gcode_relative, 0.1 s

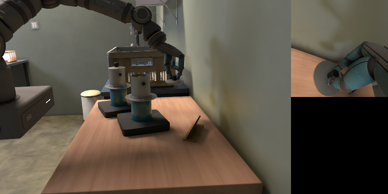R 607 85 140, 2 -1 -100, 85 -52 3, 5, tips 13 26 105, 13 50 106, 5 37 53. Base. Camera 457 -654 282, 7 96 -27, 100 -8 -3

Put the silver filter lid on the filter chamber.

G91 G1 X-15.5 Y-8.9 Z12.7 A0.0 B-0.2 C1.5 S0.0
